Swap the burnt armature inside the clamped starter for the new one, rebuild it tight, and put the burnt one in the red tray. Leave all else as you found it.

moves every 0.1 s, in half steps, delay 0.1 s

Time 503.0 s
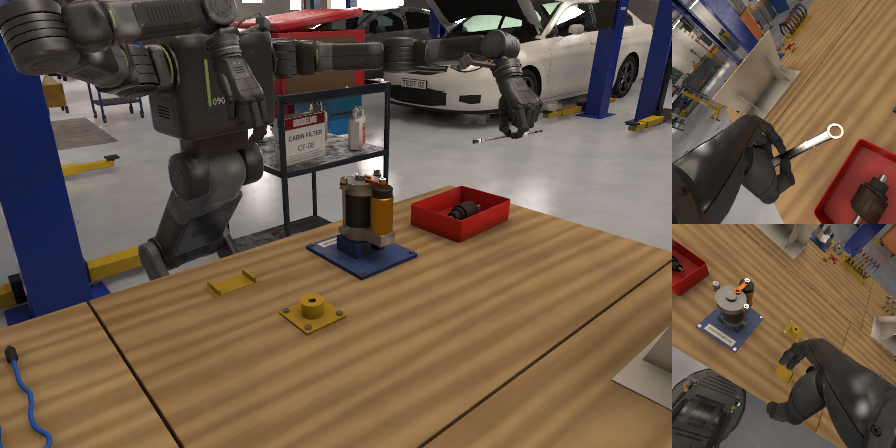C523 R452553503484594530561534428059t515510624i524584625m506584625r490540566l479539560e381508458 L599569534501600500472500596002t517466607i518444608m507456564r490458558l478459552e543528614

B547494500
B547494499
B542494499
B531496500
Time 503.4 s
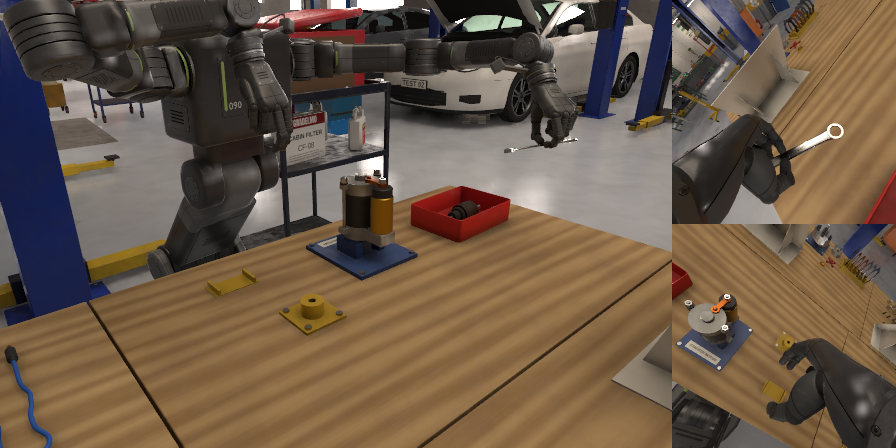C523 R466554485484593531561535429059t515510624i524584625m506584625r490540566l479539560e393508443 L613571516500600501472499596002t517466607i518444608m507456564r490458558l478459552e555528599

R488494510498500498500 B516498500
hold
hold
L495496503498500500500
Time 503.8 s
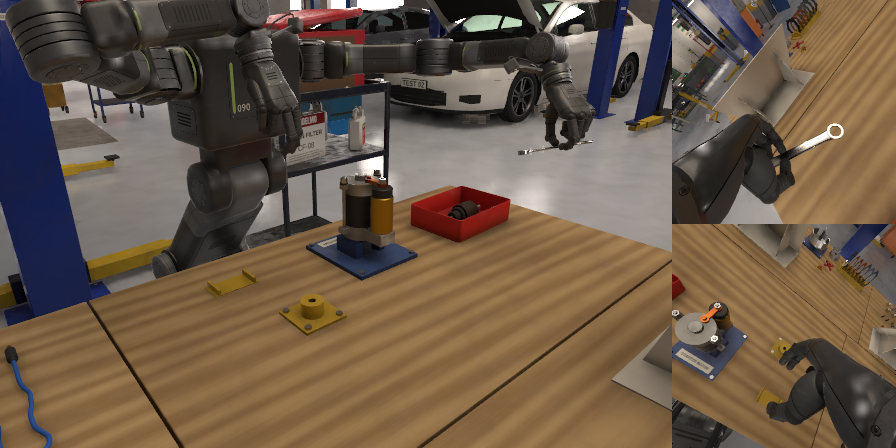C523 R468553481484594531561534429059t515510624i524584625m506584625r490540566l479539560e397507436 L616569512500600501473499596002t517466607i518444608m507456564r490458558l478459552e561527594

hold
hold
hold
hold
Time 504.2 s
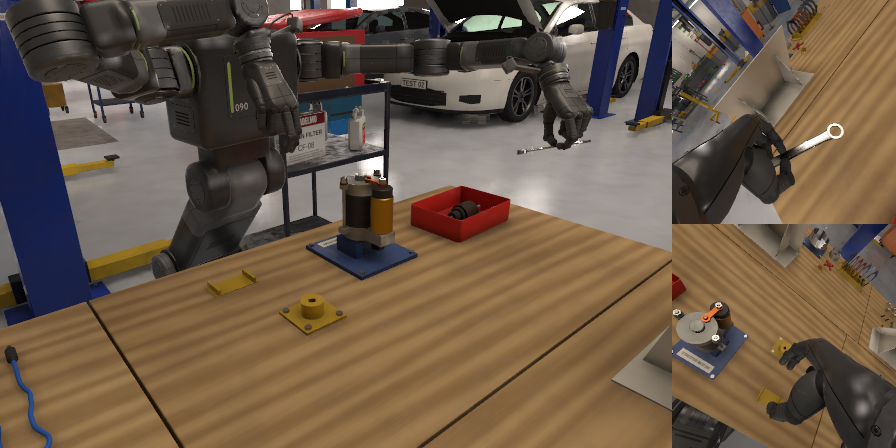C523 R469554481484594531561534428059t515510624i524584625m506584625r490540566l479539560e397508436 L616570511500600500473500596002t517466607i518444608m507456564r490458558l478459552e560528593

hold
hold
hold
L498522500500490500500
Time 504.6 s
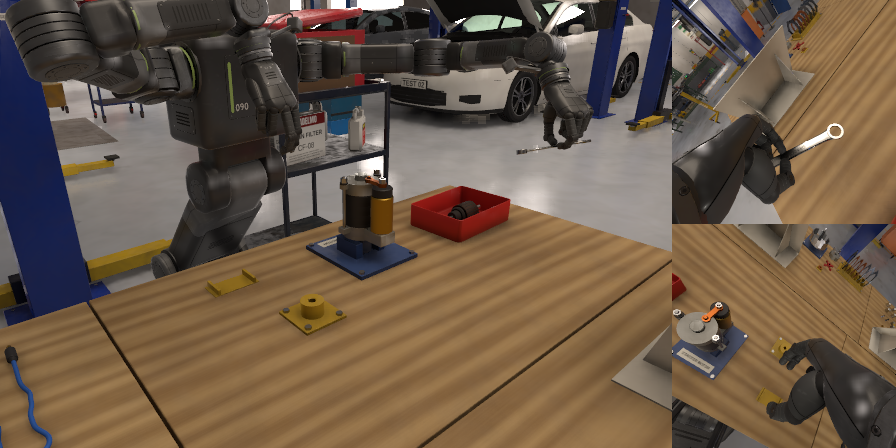C523 R468553481484594531561534428059t515510624i524584625m506584625r490540566l479539560e397507436 L616570512500600500473500596002t517466607i518444608m507456564r490458558l478459552e560528593

L498548498500480500500
L500576500500470500500
L500588500500464500500
L498600502500462500500
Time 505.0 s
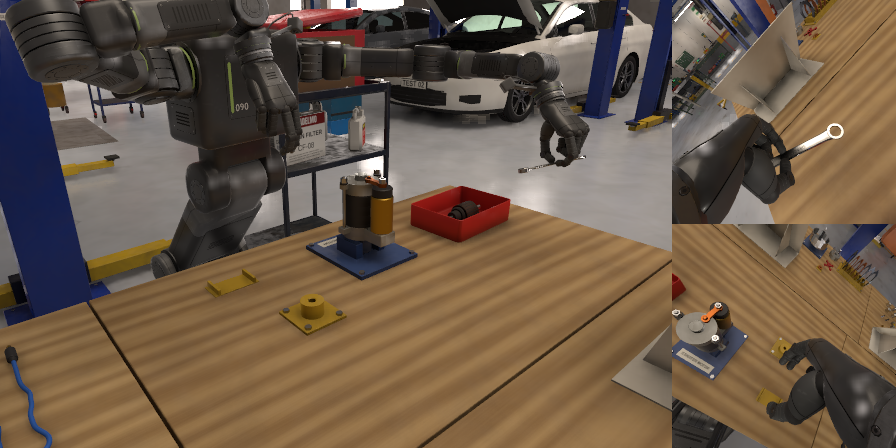C523 R469553481484594531561534428059t515510624i524584625m506584625r490540566l479539560e397508436 L617579511500600500460500592002t517466607i518444608m507456564r490458558l478459552e560531595

L498600500500464498500e496528501
L498594500500472498500e497526491
L498580498498480500500e499526484
L498574500500486500500
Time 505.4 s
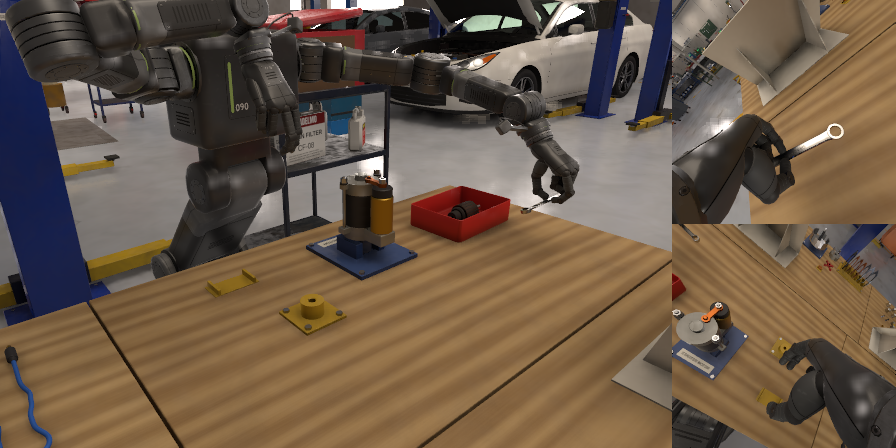C523 R469553481484594531561534428059t515510624i524584625m506584625r490540566l479539560e397508436 L617600511500600500439500579002t517466607i518444608m507456564r490458558l478459552e560538595

L498572502500492500500
L498570502
L500564502t501497497i501504498
L500550500
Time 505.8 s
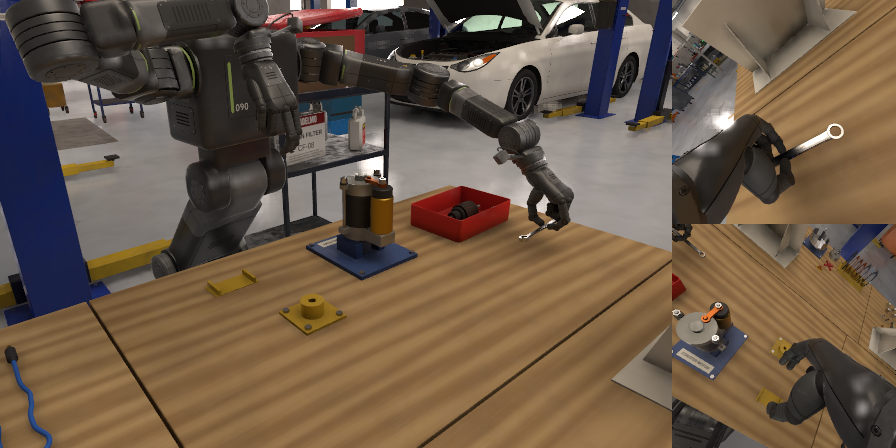C523 R469553481484594531561534428059t515510624i524584625m506584625r490540566l479539560e397508436 L617618511499600500434499575002t517466607i518444608m507456564r490458558l478459552e559545591

L498534500
L498524500
L498522502
L496520501
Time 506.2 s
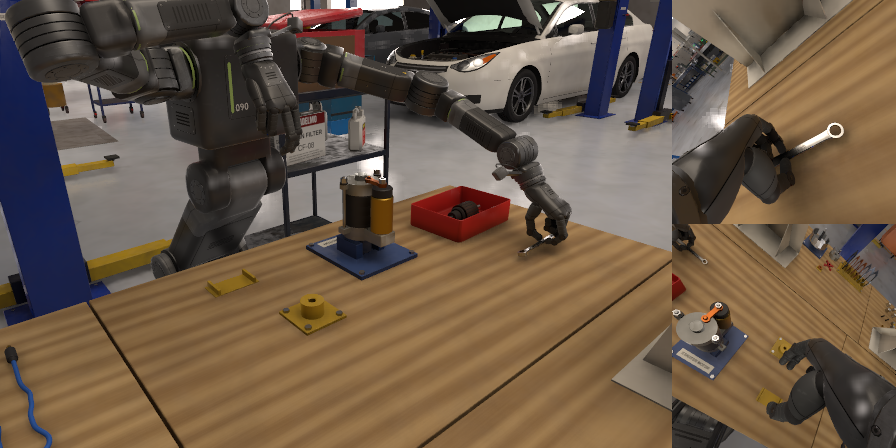C523 R469553481484594531561534428059t515510624i524584625m506584625r490540566l479539560e397508436 L617626511500600500434500575001t518466607i519444608m507456564r490458558l478459552e557550588

L498518502
L498510500500500498500
Lt500498499i500503499
L498500500500498500500t500499500i500502499
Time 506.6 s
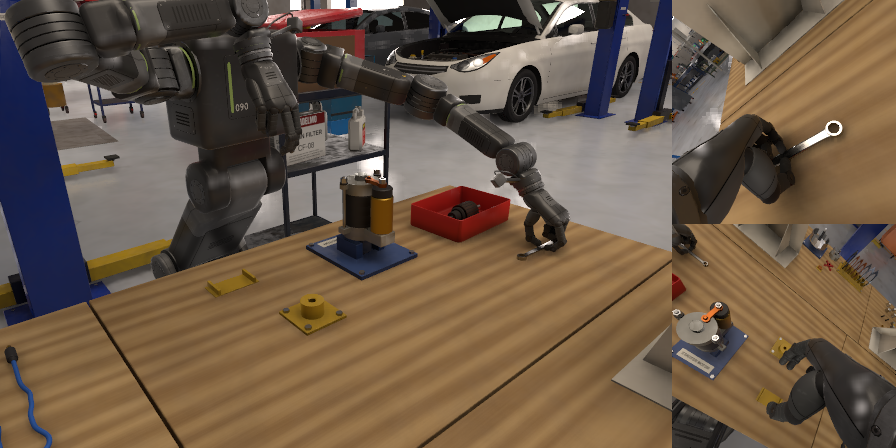C523 R468553481484594531561534428059t515510624i524584625m506584625r490540566l479539560e397507436 L617630511500600500434500575002t518466606i519443609m507456564r490458558l478459552e556552587

Lt500501501i500501499
Lt500502501i500500499
Lt500503500i500499499
Lt500504501i500498499
Lt500506501i499493500m500500502r500500501l500500501
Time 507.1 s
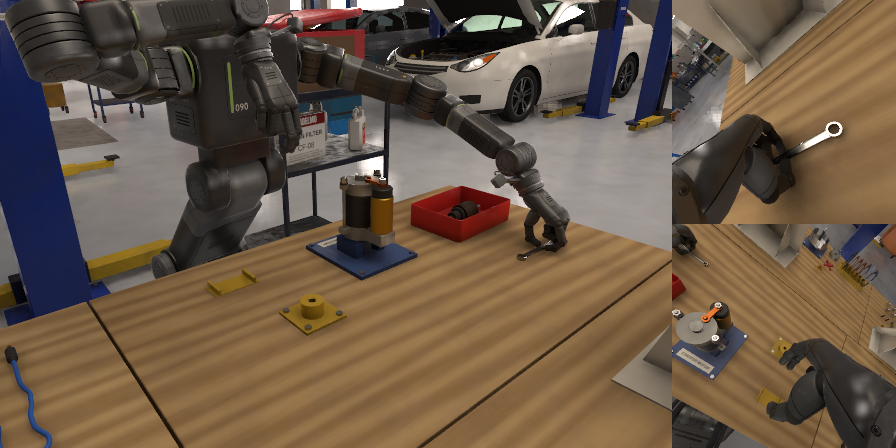C523 R469553481484594531561534428059t515510624i524584625m506584625r490540566l479539560e398508436 L617630511500600500433500574004t517468606i518442608m507456564r490458558l478459552e556552587

Lt500507501i499490500m500501505r500501504l500500503
Lt500504501i499493500m500500506l500501503
L500496502t500501499i500496500m500500506l500500503
Li500499500m500500505r500500502l500500502
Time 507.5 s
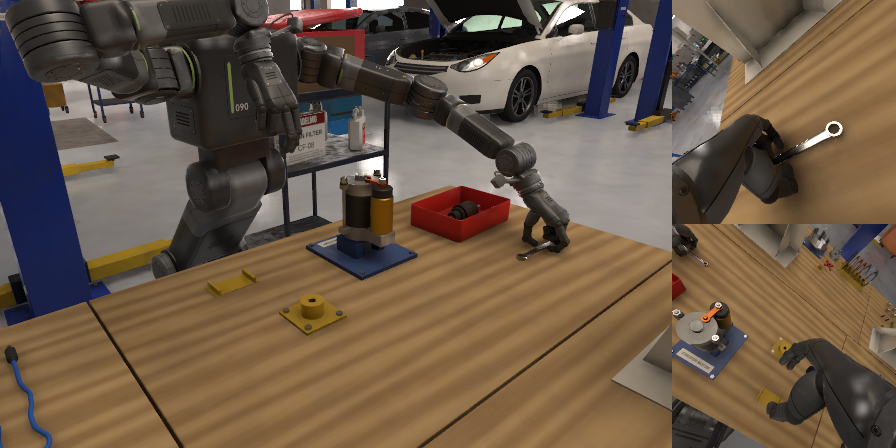C523 R468553481484594531561534428059t515510624i524584625m506584625r490540566l479539560e397508436 L617630511500600500433500574015t517475607i517433608m507456569r490459561l478459555e556552587

Lt500499499i500501500r500500502l500500502
Li500501500r500500502
Lr500500502l500500501
Lr500500502l501500501
L498484500r500500502
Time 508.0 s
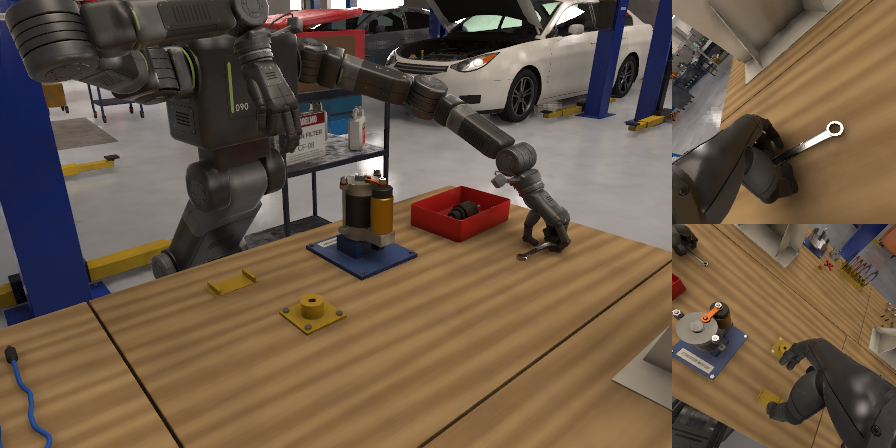C523 R469553481484594531561534428059t515510624i524584625m506584625r490540566l479539560e397508436 L617630512500600500433500574014t518474606i517433608m507456574r490459564l478460557e556552587

L498462502
L500442502l500501501e511464518
L500432502
L498422500t499506500i499494500
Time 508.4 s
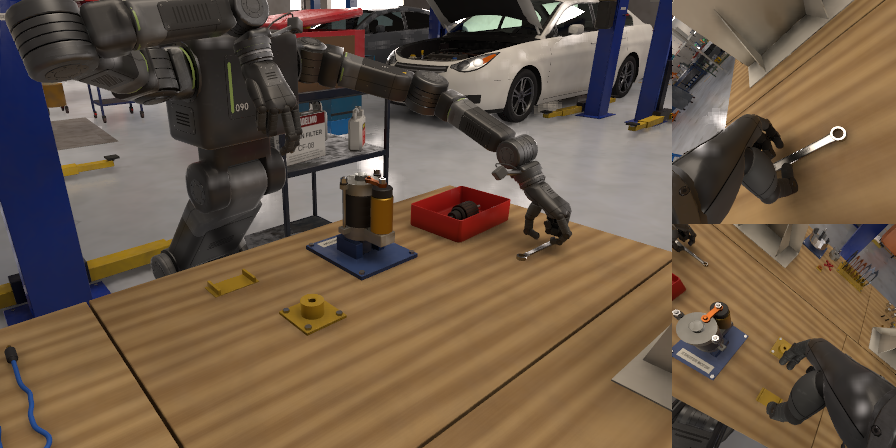C523 R469553481484594531561534428059t515510624i524584625m506584625r490540566l479539560e397508436 L617623512500600500433500574014t518473606i517433608m507456574r490459566l478460558e558548589

L498414500t498511501i499489500
L498406500t497514507i498485507
L498406502t499512509i499491507
L498412500t499507507i499493507e504458511
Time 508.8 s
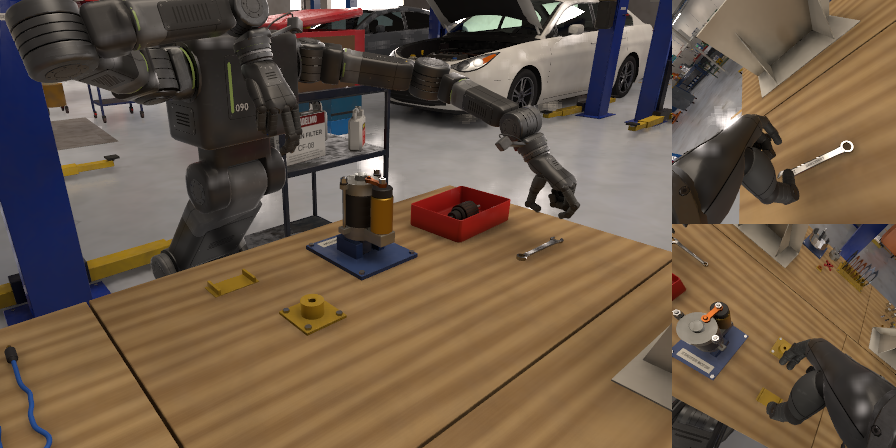C523 R469553481484594531561534428059t515510624i524584625m506584625r490540566l479539560e397508436 L617606512500600500433500574029t516483609i516422610m507456574r490459566l478461559e560540594

L496422499t499503503
L498442500i500498501
L498472502t500501500
Lt501500500
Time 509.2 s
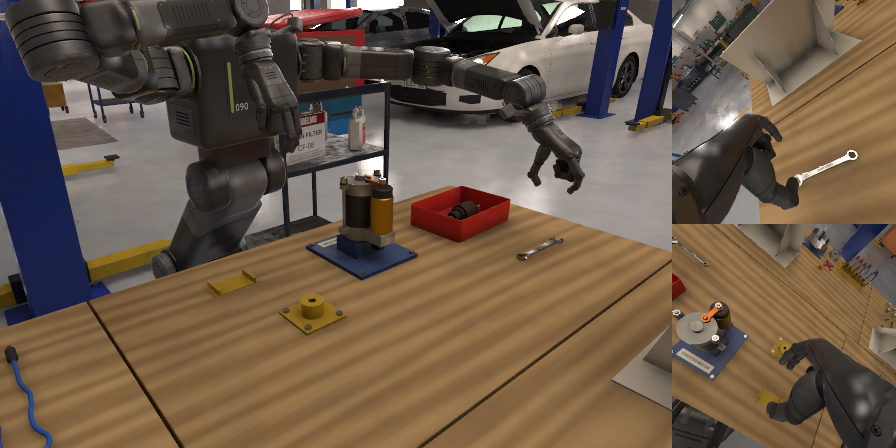C523 R468553481484594531561534428059t515510624i524584625m506584625r490540566l479539560e397507436 L617590511500600500433500574039t514490615i515416617m507456574r490459566l478461559e560533596

L498498502
hold
hold
hold
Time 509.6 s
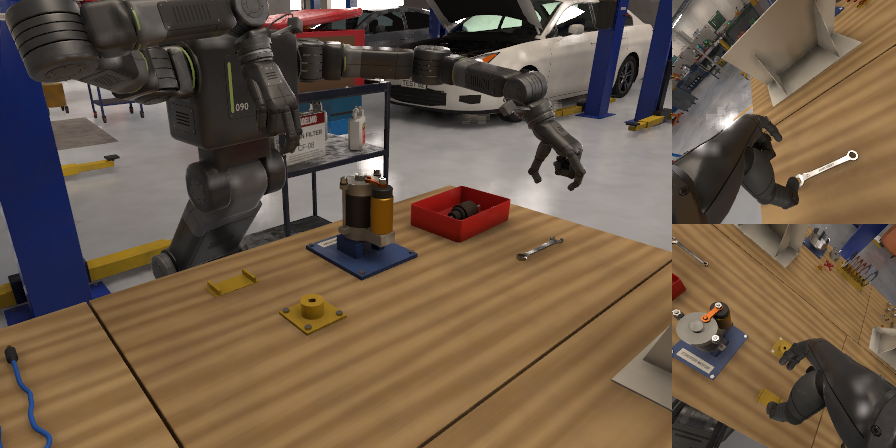C523 R469553481484594531561534428059t515510624i524584625m506584625r490540566l479539560e398508436 L617590512500600500433500574039t515490616i515416616m507456574r490459566l478461559e560533596

hold
hold
hold
hold
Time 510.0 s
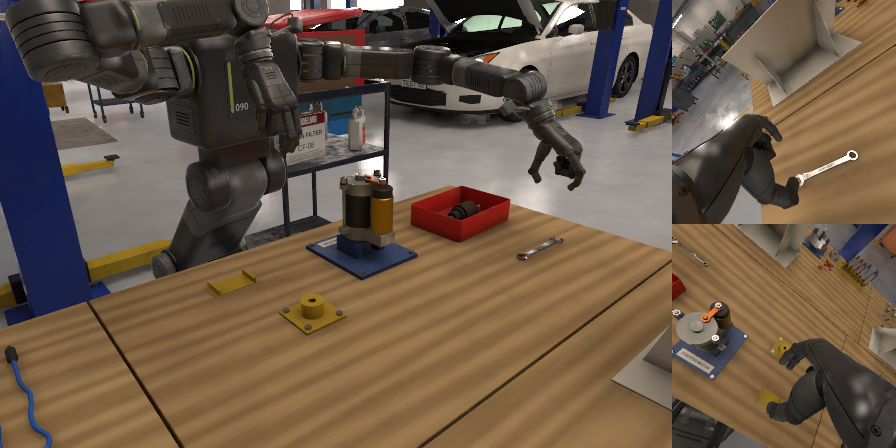C523 R469553481484594531561534428059t515510624i524584625m506584625r490540566l479539560e397507436 L617590512500600500433500574039t515490615i515416616m507456574r490459566l478461559e560533596

done
